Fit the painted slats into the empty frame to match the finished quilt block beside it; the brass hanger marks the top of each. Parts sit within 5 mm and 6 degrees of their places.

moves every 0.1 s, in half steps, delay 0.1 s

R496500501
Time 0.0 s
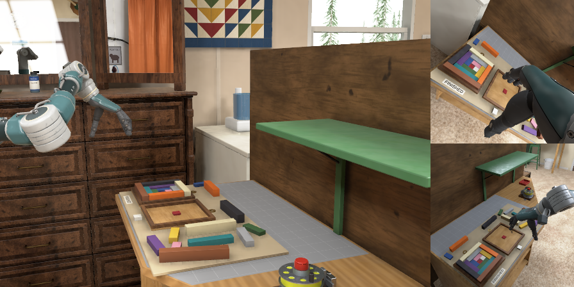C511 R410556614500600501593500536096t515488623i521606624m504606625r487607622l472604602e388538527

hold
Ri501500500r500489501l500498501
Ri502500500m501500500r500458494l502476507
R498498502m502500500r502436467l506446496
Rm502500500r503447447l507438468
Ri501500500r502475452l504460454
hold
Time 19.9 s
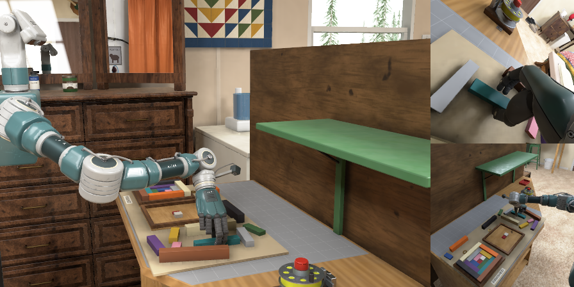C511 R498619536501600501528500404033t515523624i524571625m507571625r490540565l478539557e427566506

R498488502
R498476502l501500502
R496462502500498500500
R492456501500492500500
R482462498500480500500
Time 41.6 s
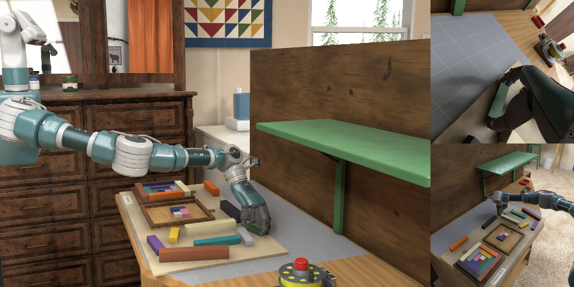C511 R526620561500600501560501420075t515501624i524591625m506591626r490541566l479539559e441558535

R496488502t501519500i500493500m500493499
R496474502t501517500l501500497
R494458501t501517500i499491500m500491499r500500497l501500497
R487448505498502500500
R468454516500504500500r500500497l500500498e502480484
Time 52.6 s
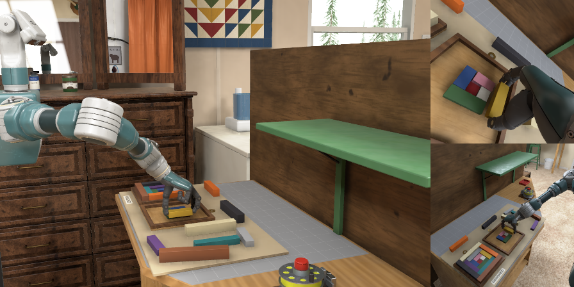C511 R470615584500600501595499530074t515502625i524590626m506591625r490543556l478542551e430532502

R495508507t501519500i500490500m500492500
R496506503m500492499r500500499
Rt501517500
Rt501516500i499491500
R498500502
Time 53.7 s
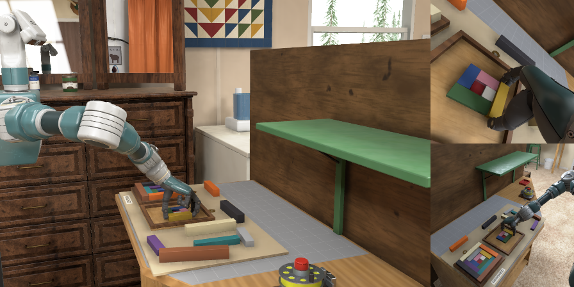C511 R469618585500600501595499530074t515501624i524591625m507591625r490543556l478542551e431533503

R498496500t500498500i500503500m500503500
R498494500t500496500i500506500m500506500r500499502l501500501
R498486502l500500503
R500476500i500503500r500498506l501498505
R507462495r500499504l500499503e491474489
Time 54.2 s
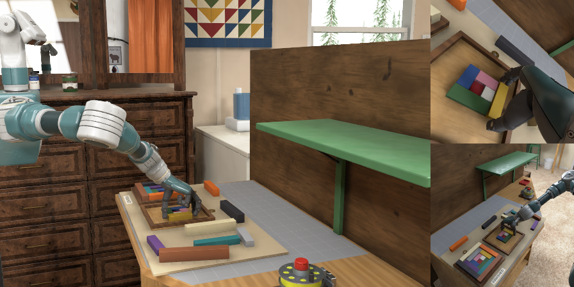C511 R469616585500600501595499530086t515497624i524597625m507597625r490542558l478542553e430532502

R520454484l501498504e486472484
R544464467500502500500r500500502
R564482451500506500500t500503500i500497500m499497500r500499505l501499504
R580494441500506500500t500509500i500491500m499492500
R584496438500506500500t500512500i500488500m500488500e485514478
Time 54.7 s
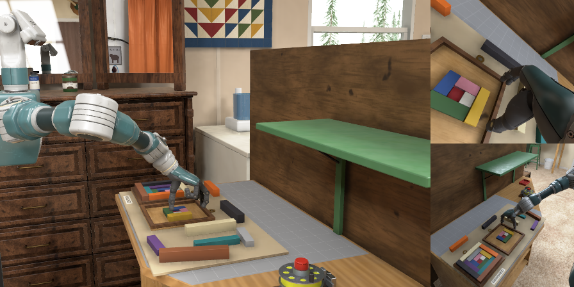C511 R478608579500600501596500529085t515497624i524597625m507597625r490540563l479539558e427528498

R587498434500506500500t500512500i500488500m500488500e490516485
R585500434500506500500t500511500i500488500m500488500e497506496
R587500434500506498500t500511500i500488500m500488500
R586500436498506498500t500510500i500495500m500493500
R582504437498506498500t500502500i500495500m500495500
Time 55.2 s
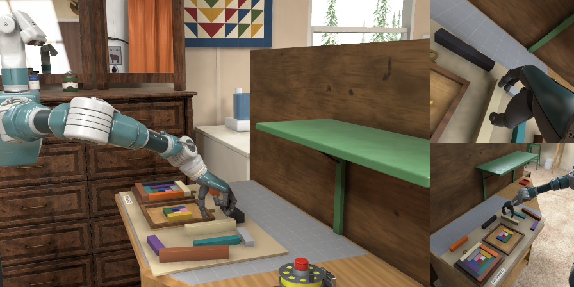C511 R500608562500600501597500524050t515514624i524578625m506579625r490540566l479539560e425530496

R573508444t500502500m500497500
R553506458500504500500i500498500m500499500l500500499
R533504474t501507499i500497499m500496499r500501499l500500498
R514500488t501500500i500499500m500499500r500501500l500500499
R502500498t500506499i500497499m500496499r500500499
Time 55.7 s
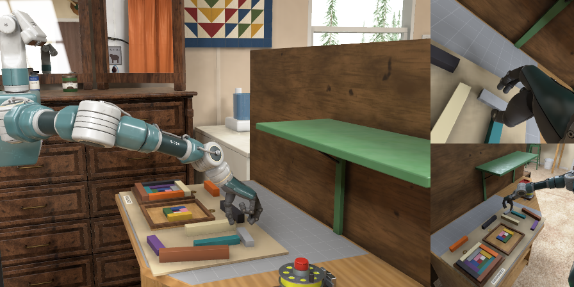C511 R517610549499600501598500520037t515521624i524573625m506573625r490540566l479539559e428533500

Rt500499500i500501500m500501500r500500501l500500501
Ri500501500
R496500502
R498508502500500498500
R498518502e505506507
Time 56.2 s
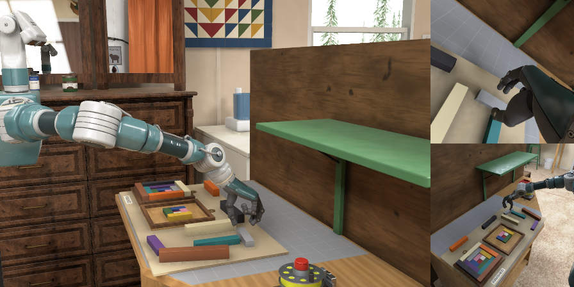C511 R518610549500600501598500520037t515521624i524573625m506573625r490540566l479539560e429533500

R498526502498502498500e509506511
R496528502
R496526502
R496520500t500502500i500498500m500498500
R498510502t500504500i500493500m500492500
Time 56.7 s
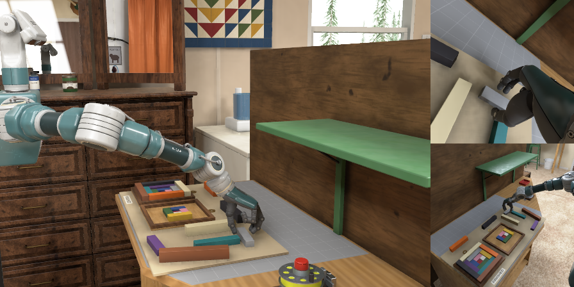C511 R518617549501600500598499519037t515521624i524573625m506573625r490540566l479539560e430534501

R498506502i500491500m500496500
Rt500504500i500496500m500496500
Ri500496500m500496500
Rt500503500
Rt500503500
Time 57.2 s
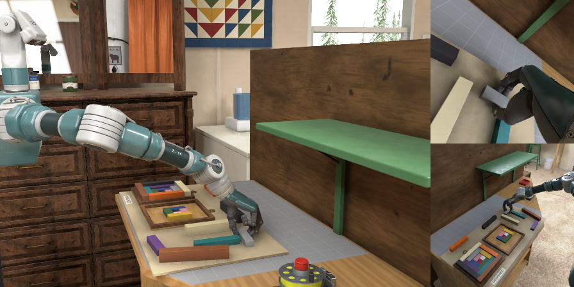C511 R518619549501600500598499519024t515526624i524565625m506565625r490540566l479539560e430535502

Rt500499500i500501500m500501500
Rt500505499i499498499m500498499r500500499l500500499
R496496502t501512497i499494498m500495498r500500497l501500497
R496486502t501517496i499492498m500492497
R496474502t501515496r500500497
R495456505t501515496i499492498m499492497r500500497l501500497
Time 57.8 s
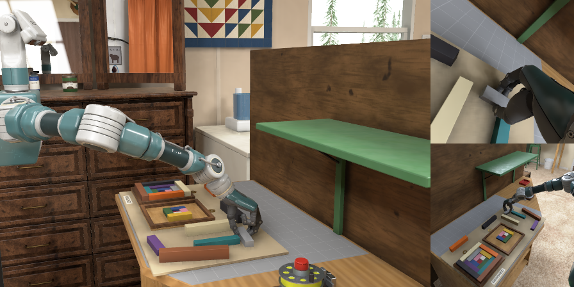C511 R518617549501600500598499519021t516528624i524564625m507564625r490540564l479539557e430534501

R491448511i499491498
R478452530500498502500r500500497e496476498
R464470548499496506500r499500497l500500498
R449484572497496508500
R442494584497496508500t501513496i499493498m500493498r500501497l500501498
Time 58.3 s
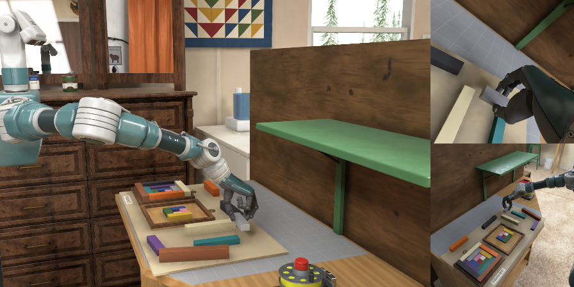C511 R513607555499600500598501521021t515528624i524563625m506564625r490540560l479539554e429530501

R437498589497494510500m500494498e519490528
R435500589497494510500t501512497i499494498r500501498e520488533
R435498591497496510500t501511497r499501498l500501499e522486539
R435498589497496510500e523490543
R437498589497494510500r500501499e525492547
